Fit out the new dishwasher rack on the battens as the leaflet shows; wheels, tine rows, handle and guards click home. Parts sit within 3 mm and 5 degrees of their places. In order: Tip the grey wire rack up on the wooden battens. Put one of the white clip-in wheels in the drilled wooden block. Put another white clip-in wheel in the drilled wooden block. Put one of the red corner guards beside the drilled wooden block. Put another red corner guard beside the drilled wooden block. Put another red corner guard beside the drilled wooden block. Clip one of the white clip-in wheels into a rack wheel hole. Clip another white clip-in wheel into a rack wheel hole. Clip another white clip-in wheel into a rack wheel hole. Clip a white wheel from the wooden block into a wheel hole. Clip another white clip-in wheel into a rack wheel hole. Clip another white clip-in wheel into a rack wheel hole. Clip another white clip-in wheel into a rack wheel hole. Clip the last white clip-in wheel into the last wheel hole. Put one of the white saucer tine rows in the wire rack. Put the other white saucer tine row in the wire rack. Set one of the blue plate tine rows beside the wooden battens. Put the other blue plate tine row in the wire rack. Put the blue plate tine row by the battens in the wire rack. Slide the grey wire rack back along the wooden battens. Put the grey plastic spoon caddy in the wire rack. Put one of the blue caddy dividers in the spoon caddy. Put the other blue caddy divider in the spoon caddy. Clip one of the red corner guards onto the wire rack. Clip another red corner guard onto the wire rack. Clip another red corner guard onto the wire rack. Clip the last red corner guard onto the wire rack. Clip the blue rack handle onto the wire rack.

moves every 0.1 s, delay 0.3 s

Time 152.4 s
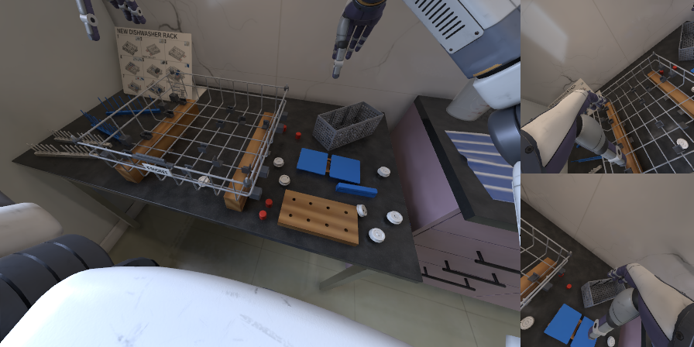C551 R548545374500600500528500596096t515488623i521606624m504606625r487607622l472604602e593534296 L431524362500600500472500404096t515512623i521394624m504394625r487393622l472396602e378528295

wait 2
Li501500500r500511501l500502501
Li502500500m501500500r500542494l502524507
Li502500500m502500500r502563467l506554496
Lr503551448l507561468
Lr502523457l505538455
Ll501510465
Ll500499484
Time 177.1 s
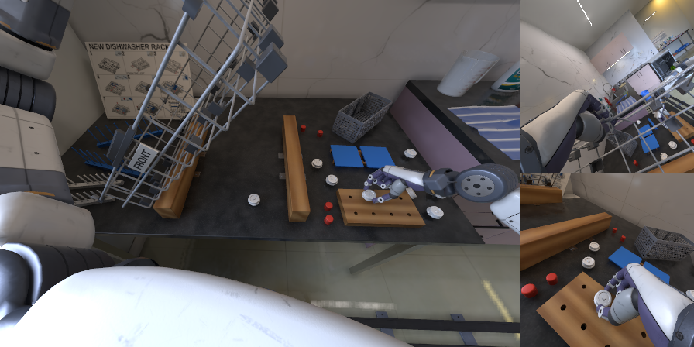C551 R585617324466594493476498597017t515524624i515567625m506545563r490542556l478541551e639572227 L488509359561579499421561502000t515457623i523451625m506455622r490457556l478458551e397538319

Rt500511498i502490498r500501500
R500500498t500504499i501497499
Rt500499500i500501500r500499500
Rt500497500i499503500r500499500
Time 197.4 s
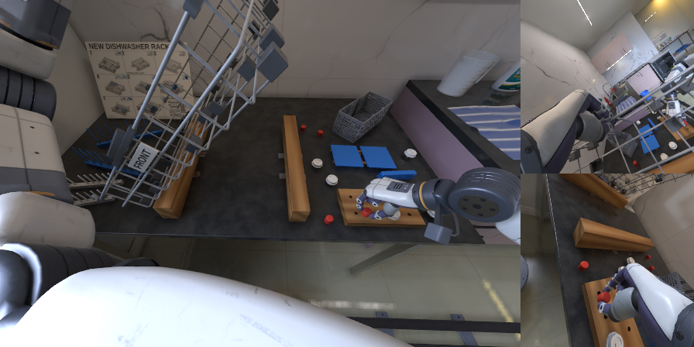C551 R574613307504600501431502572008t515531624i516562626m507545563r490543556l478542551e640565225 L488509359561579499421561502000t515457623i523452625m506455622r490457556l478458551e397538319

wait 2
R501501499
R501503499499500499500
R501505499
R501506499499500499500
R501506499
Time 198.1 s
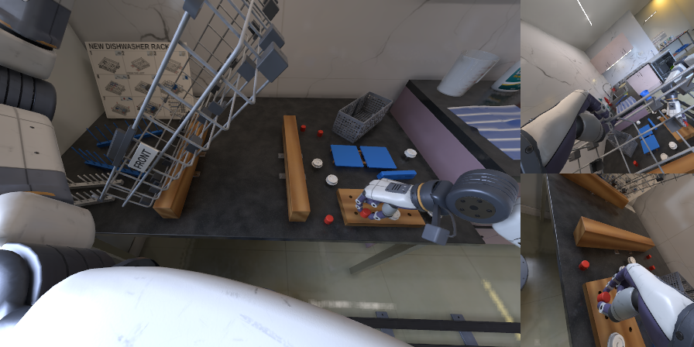C551 R574614307504600501431502572008t515531624i516562626m507545563r490543556l478542551e640565225 L488509359561579499421561502000t515457623i523452625m506455622r490457556l478458551e397538319

R501505499
R501503499500500500500
hold
R500501499
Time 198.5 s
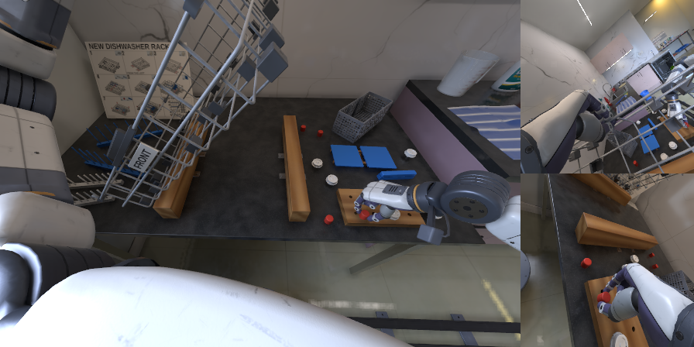C551 R574617307506600499431505572008t515531624i516562626m507545563r490543556l478542551e640566226 L488509359561579499421561502000t515457623i523452625m506455622r490457556l478458551e397538319

Rt501509497i501491497
R500500499t500503499i500497499
Rt500499500i500501500
Rt500497500i500503500
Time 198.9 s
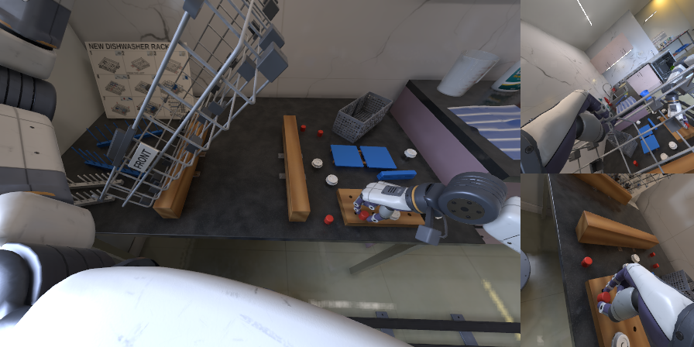C551 R574618307506600499431505572008t515531624i516562626m507545563r490543556l478542551e640567226 L488509359561579499421561502000t515457623i523452625m506455622r490457556l478458551e397538319

Rt500495500i500505500
Rt500491500i500510500m500499505r500498504l500498504
Rt500494500i500508500m500499506l500499503
Rt500497500i500504500m500500507r500498507l501498506
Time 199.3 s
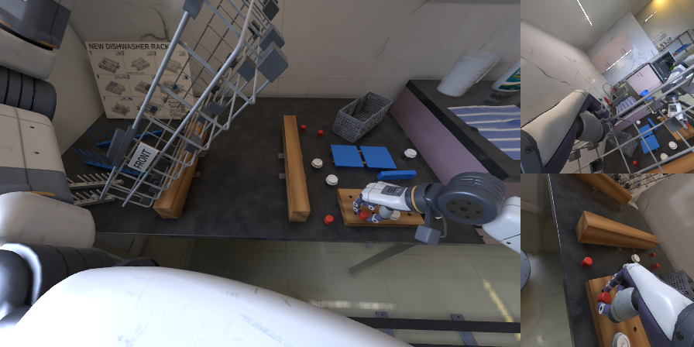C551 R574618307506600499431505572011t515528625i516563626m507545563r490543556l478542551e640567226 L488509359561579499421561502000t515457623i523452625m506455622r490457556l478458551e397538319

Rm499500506r500500504l501500503
Rm499500505r500500504l500500503
Rl500500502
Rm500500502r500500502
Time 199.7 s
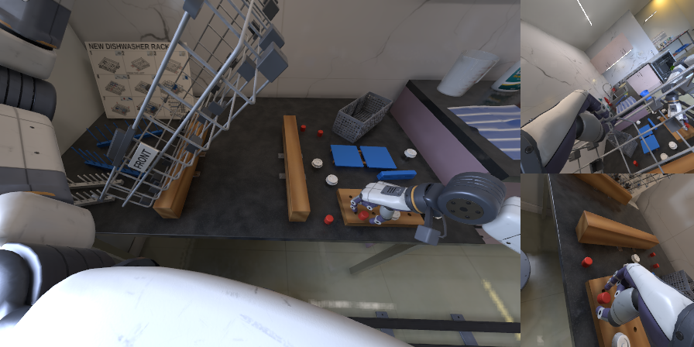C551 R574618307506600499431505572022t515521624i516572626m507544569r490541560l478540555e640567227 L488509359561579499421561502000t515457623i523452625m506455622r490457556l478458551e397538319

Rr500500502
Rl501500501
Rr500499501
R501499499
R501497499
R501493499
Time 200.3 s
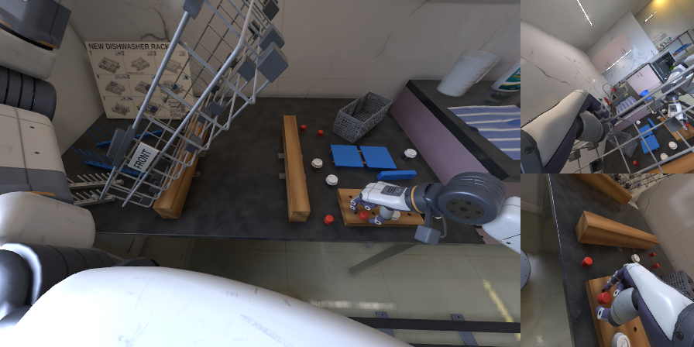C551 R574618307506600499431505572021t515521624i516572626m506544574r490541566l478539559e640567227 L488509359561579499421561502000t515457623i523452625m506455622r490457556l478458551e397538319

R500486499
R499480499500499500500t500498500i499502500
R493477499500497501500
R485475499500495501500
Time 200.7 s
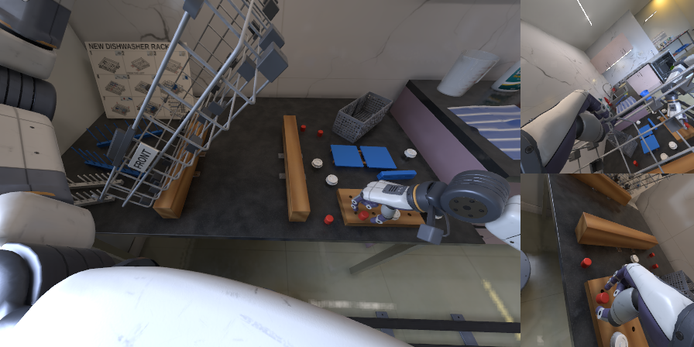C551 R574616307506600499431505572021t515521624i516572626m506544574r490540566l479539559e640566226 L488509359561579499421561502000t515457623i523452625m506455622r490457556l478458551e397538319

R472480498500491502500
R462486497500487503500e495503530
R460494497500487503500
R465500498501488503500
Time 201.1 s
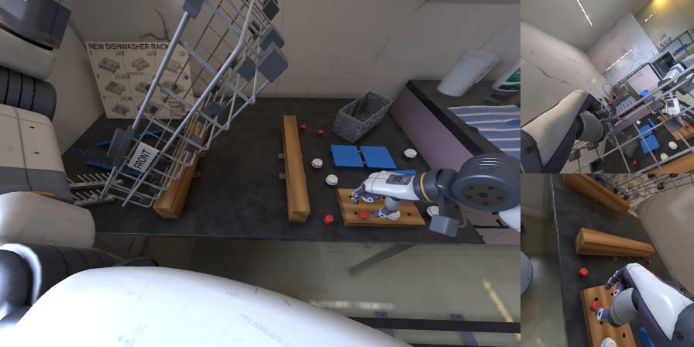C551 R569606307505600499427504568024t515520624i515574626m506544574r490540566l479539559e640565230 L488509359561579499421561502000t515457623i523452625m506455622r490457556l478458551e397538319

R476508498501492503500
R488513498500496502500
R495513499
R499510499
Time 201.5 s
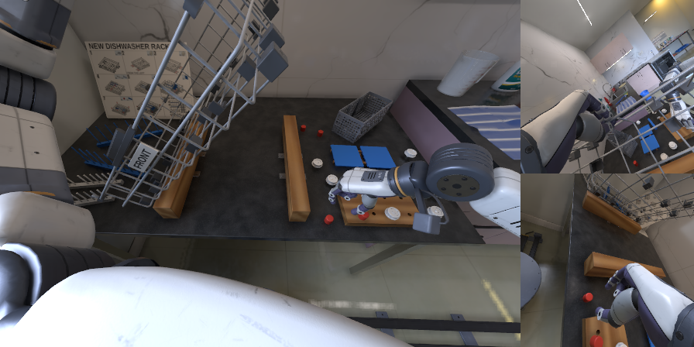C551 R553604306501600500416501553024t515520624i515574626m506544574r490540566l479539559e637567242 L488509359561579499421561502000t515457623i523452625m506455622r490457556l478458551e397538319

R501505499
hold
hold
hold
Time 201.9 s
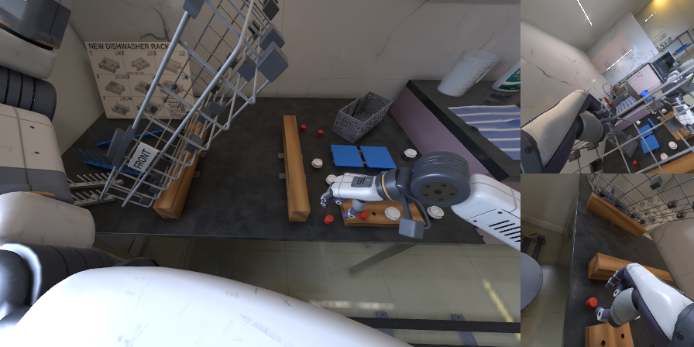C551 R551609306500600500414500552024t515520624i515574626m506544574r490540566l479539559e636571244 L488509359561579499421561502000t515457623i523452625m506455622r490457556l478458551e397538319

hold
R501504499
R501508499
R500514499
R500518499
R501519499
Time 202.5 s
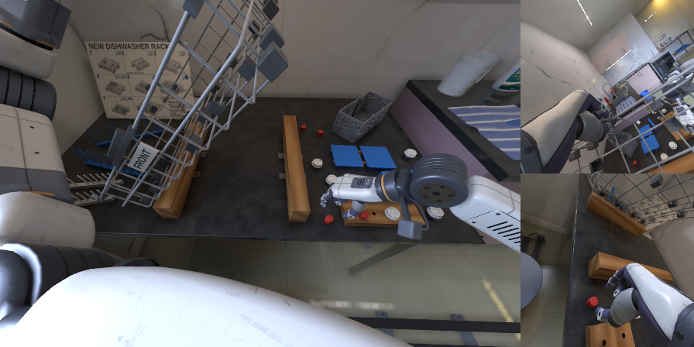C551 R551610306500600500415500552024t515520624i515574626m506544574r490540566l479539559e636571244 L488509359561579499421561502000t515457623i523452625m506455622r490457556l478458551e397538319

R501517498501499499500
R500514498
R500512499500500500500
R501509499
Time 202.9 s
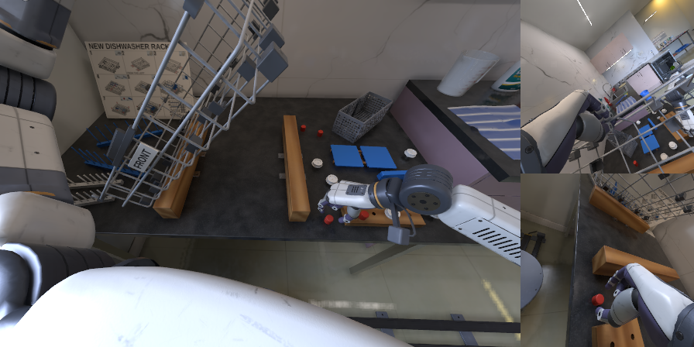C551 R551617306500600500415500552024t515520624i515574626m506544574r490540566l479539559e635574242 L488509359561579499421561502000t515457623i523452625m506455622r490457556l478458551e397538319

R501506499
hold
hold
R500500499t500506500i500494500
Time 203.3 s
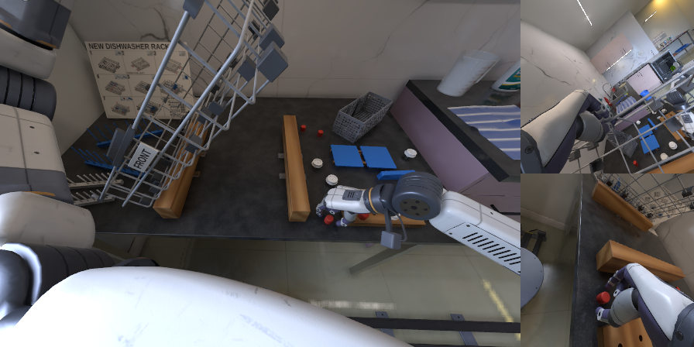C551 R551623306500600500414500551024t515520624i515574626m506544574r490540566l479539559e635576242 L488509359561579499421561502000t515457623i523452625m506455622r490457556l478458551e397538319

hold
Ri500494500
Rt500505500i500493500
Rt500504500i500494500
Rt500504500i501493500
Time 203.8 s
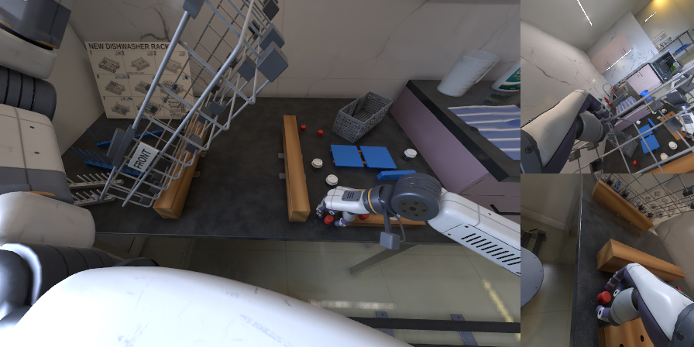C551 R551624306500600500414500552020t515522624i515571626m506544574r490540566l479539559e635576242 L488509359561579499421561502000t515457623i523452625m506455622r490457556l478458551e397538319

Rt500504500i501493500
Rt500501499i500497499
Rt500506498i500494497m500500499r500500499
Rt501511497i501490496m500500497r500500497l500500497
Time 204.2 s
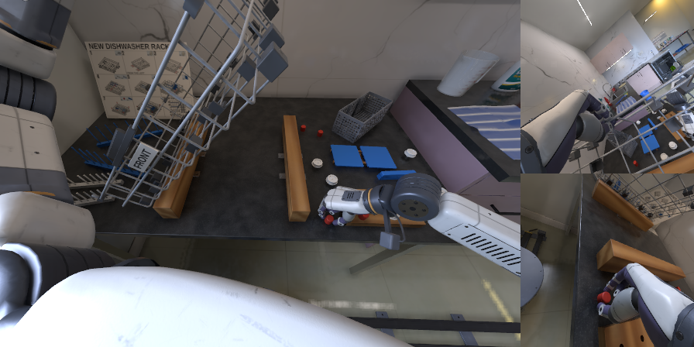C551 R551624306500600500414500552010t515528625i515563626m506544574r490540566l479539559e635576242 L488509359561579499421561502000t515457623i523452625m506455622r490457556l478458551e397538319

Rt501513497i502489497
Rm500500497r500500497l501500497
Rm500500497r500500497l501501498
Rm500500497l501501498
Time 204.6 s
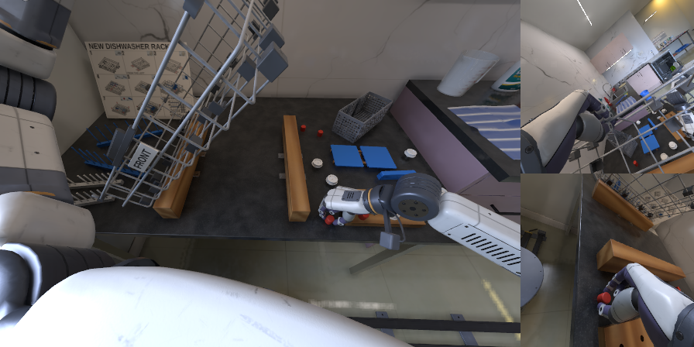C551 R551624306500600500414500552009t515528624i515561625m506544573r490540565l479539559e635576242 L488509359561579499421561502000t515457623i523452625m506455622r490457556l478458551e397538319

Rt502511497i501489496m500500497r500500497l500500498
R501499499m500500497l500500498
R501496499m500500497r500501497l500500498
R501492499
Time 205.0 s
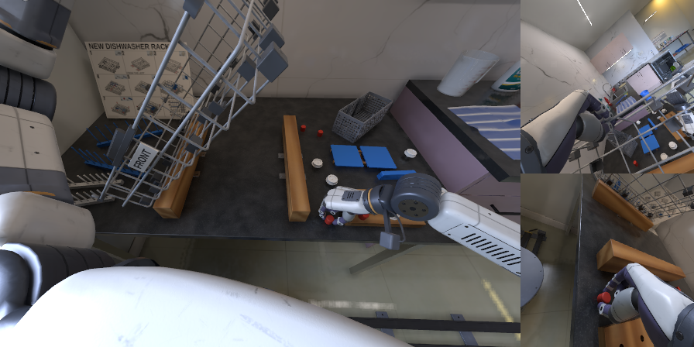C551 R551624306500600500414500552008t515529624i516561626m506544569r490540561l479540555e635576242 L488509359561579499421561502000t515457623i523452625m506455622r490457556l478458551e397538319

R501484500m500500497r500501498l500501498
R502477502
R507476507
R514479515m500501498r500501499l500501499
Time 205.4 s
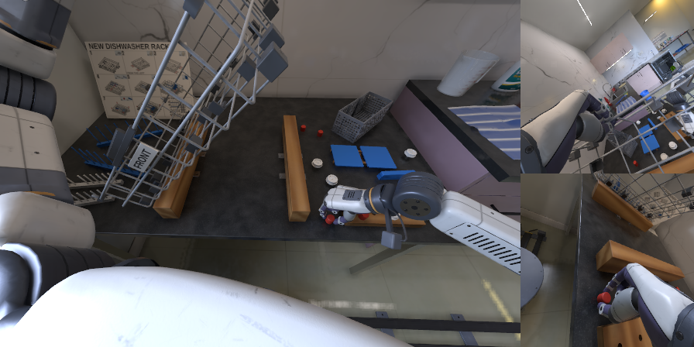C551 R551622306500600500414500552008t515529624i515561625m506544566r490541558l479540553e635576242 L488509359561579499421561502000t515457623i523452625m506455622r490457556l478458551e397538319

R523486525501500499500
R529494532
R532499537501500498500r499502499e498497510
R532501537e496497514
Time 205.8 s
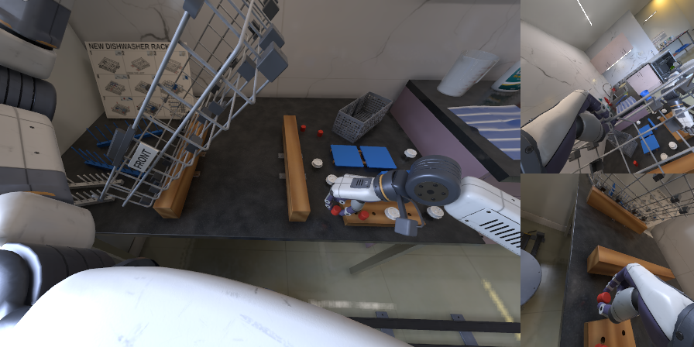C551 R554613310500600500414500552008t515529624i515561625m506545563r490541557l478541551e636572244 L488509359561579499421561502000t515457623i523452625m506455622r490457556l478458551e397538319

R531502536501500498500e496499513
R530504534
R524507527501500499500
R516510517501500499500
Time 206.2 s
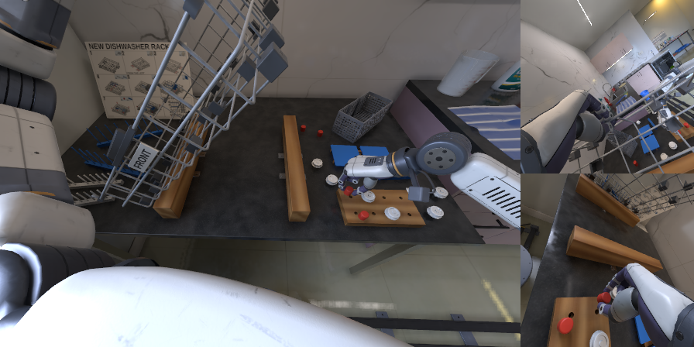C551 R567611325503600501414502551009t515529624i515561625m506545562r490543556l478542551e634571248 L488509359561579499421561502000t515457623i523452625m506455622r490457556l478458551e397538319

R509513508
R503515503
R501512500
R500508498
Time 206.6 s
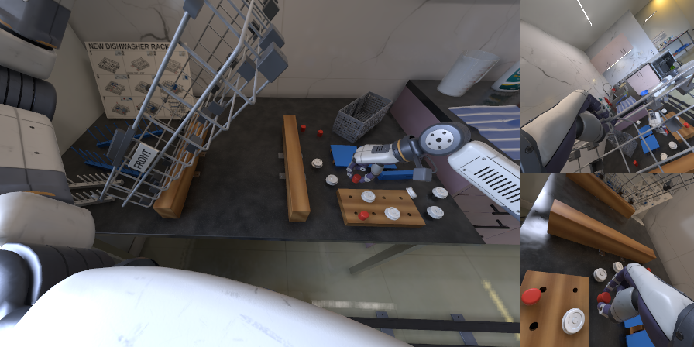C551 R577614337504600502414502551009t515529624i515561625m506545562r490543556l478542551e632572253 L488509359561579499421561502000t515457623i523452625m506455622r490457556l478458551e397538319

hold
hold
hold
R501500499
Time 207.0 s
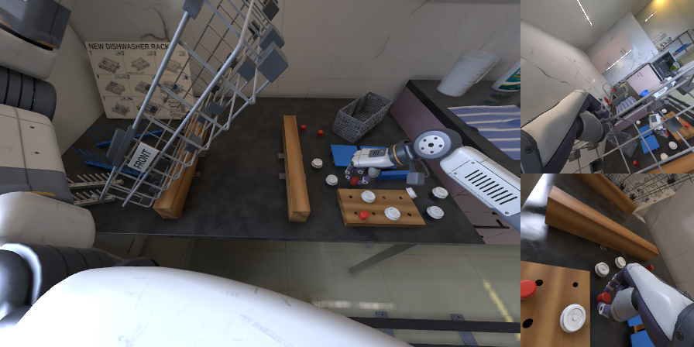C551 R578620338504600502414503551009t515529624i515561625m506545562r490543556l478542551e631574253 L488509359561579499421561502000t515457623i523452625m506455622r490457556l478458551e397538319

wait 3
R500501499500500499500
R500502499
R500504499500500498500
R500505499500500497500
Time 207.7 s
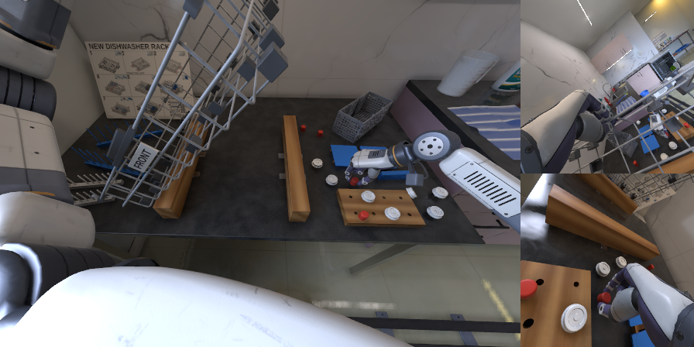C551 R578620338505600502414503552009t515529624i515561625m506545562r490543556l478542551e631574253 L488509359561579499421561502000t515457623i523452625m506455622r490457556l478458551e397538319

R500505499
R500504500500500499500
R500503499
R500502499
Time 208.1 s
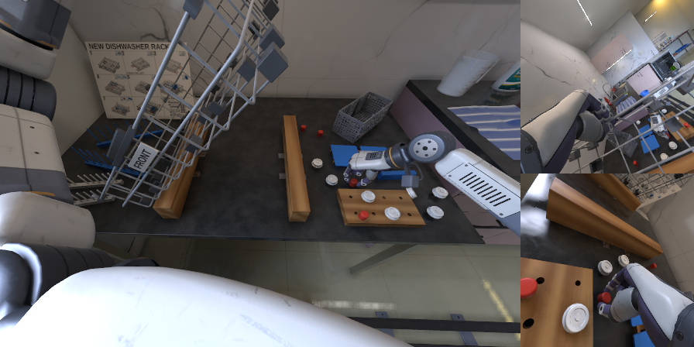C551 R578622338508600502414506551009t515529624i515561625m506545562r490543556l478542551e631575254 L488509359561579499421561502000t515457623i523452625m506455622r490457556l478458551e397538319

Rt503512497i502490497
Rt502509498i501493498
Rt500503499i500497499
Rt499499500i499501500
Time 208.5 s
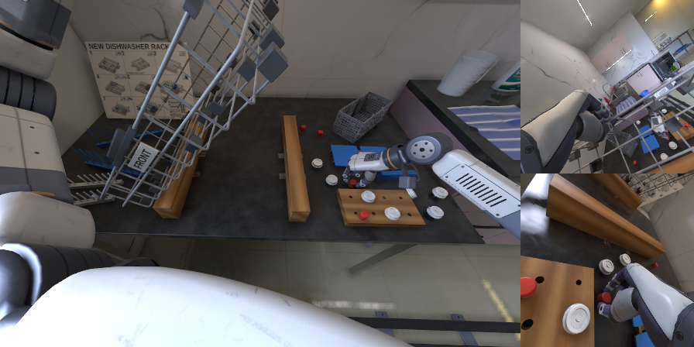C551 R578624338509600502414506551009t515529624i515561625m506545562r490543556l478542551e631575254 L488509359561579499421561502000t515457623i523452625m506455622r490457556l478458551e397538319

Rt500497500i500503500
Rt500495500i500505500
Rt500492500i500510500m500499505r500498504l501498503
Rt500495500i500508500m500499504l500499503
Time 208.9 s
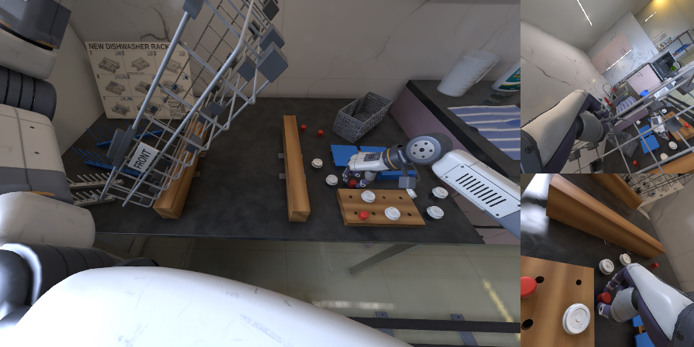C551 R578624338509600502414506551011t515528624i515563626m506545562r490543556l478542551e631575254 L488509359561579499421561502000t515457623i523452625m506455622r490457556l478458551e397538319

Rt500498500i500504500m500498508r500498507l501498506
Rm500499507r500500504l500499503
Rm500500506r500500502l501498503
Rm500500502r500500502l501499503
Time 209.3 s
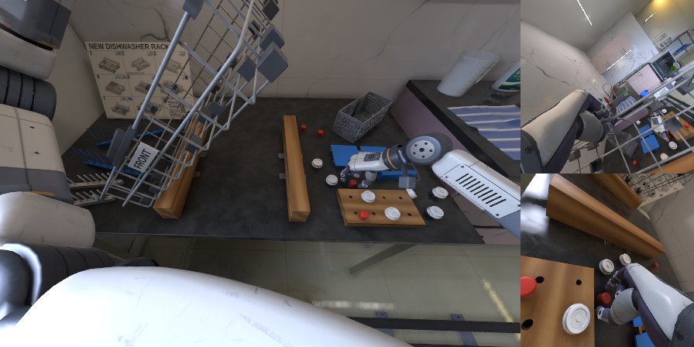C551 R578624338509600502414506551022t515521624i515572625m506544566r490541559l478541553e631575254 L488509359561579499421561502000t515457623i523452625m506455622r490457556l478458551e397538319

Rm500500502
Rr500500502
Rr500500502l500500501
hold
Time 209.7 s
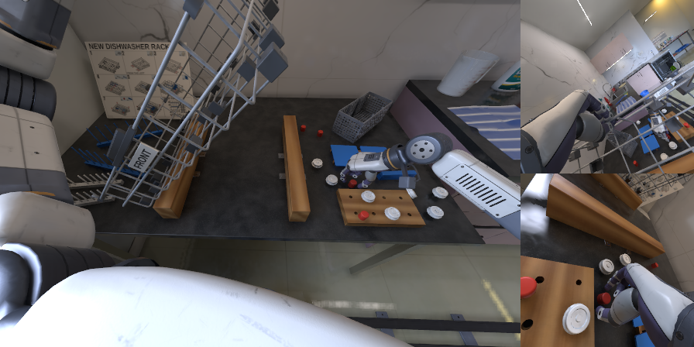C551 R578624338509600502414506551021t515521624i515572625m506543573r490541563l479539558e631575254 L488509359561579499421561502000t515457623i523452625m506455622r490457556l478458551e397538319

R501499499r500499501
R501497499
R501492499
R500484499
R500477500500501500500t500498500i500502500
R498475505500504501500
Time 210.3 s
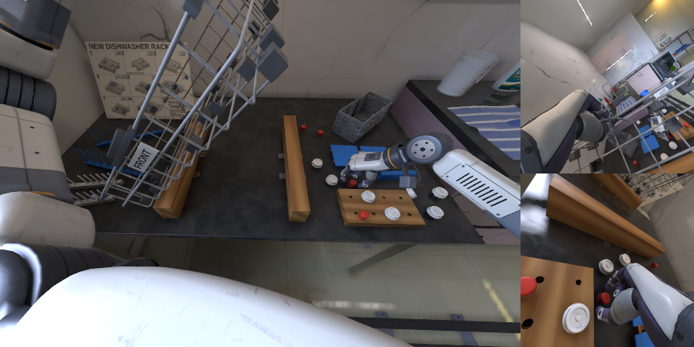C551 R578623338509600502414506551021t515521624i515572625m506543574r490540566l478539559e631575254 L488509359561579499421561502000t515457623i523452625m506455622r490457556l478458551e397538319

R496477511500507502500i500502500
R493483519500511504500e495493514
R491490525500515505500
R490494528500518505500
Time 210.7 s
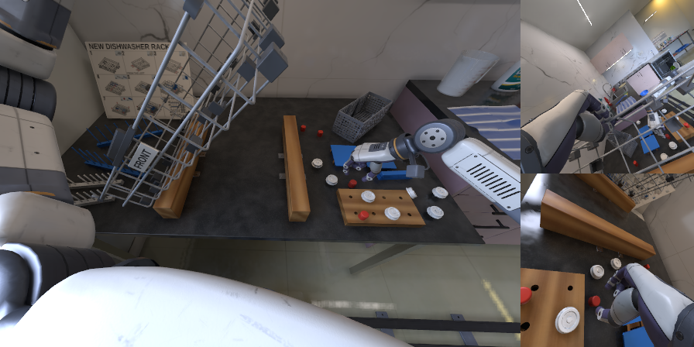C551 R577614340508600501417506555023t515520624i515573626m506543574r490540566l478539559e631572255 L488509359561579499421561502000t515457623i523452625m506455622r490457556l478458551e397538319

R489496529500518505500
R489496529500518505500
R489496528500518505500
R489496529500519505500
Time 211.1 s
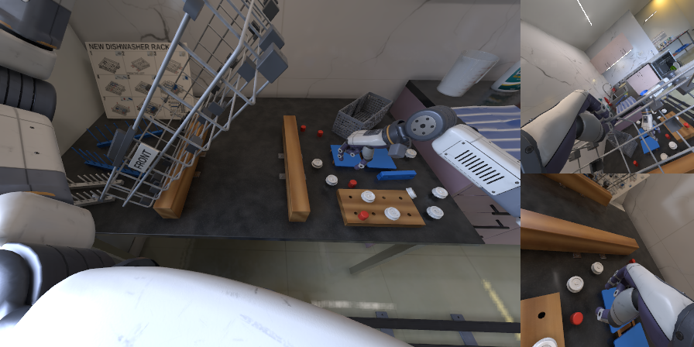C551 R573610351501600500431501572024t515520624i515574626m506543574r490540566l478539559e628571262 L488509359561579499421561502000t515457623i523452625m506455622r490457556l478458551e397538319

R489496529500518505500
R489495529500518505500
R489495528501518506500
R489496528501518506500
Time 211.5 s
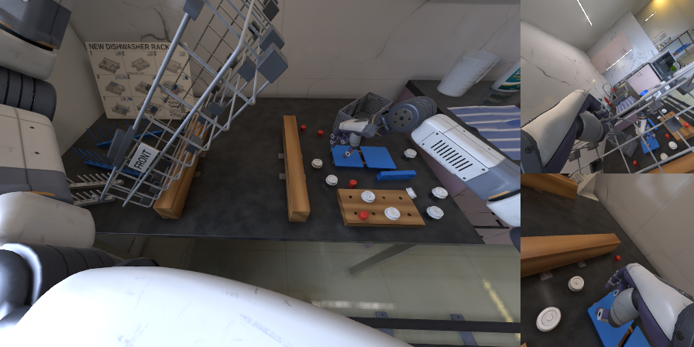C551 R567608364493600499453497588024t515520624i515574626m506543574r490540566l478539559e622572270 L488509359561579499421561502000t515457623i523452625m506455622r490457556l478458551e397538319

R489496528500518505500e482496520
R489496529500519505500
R489496528500519505500
R489496528500518505500
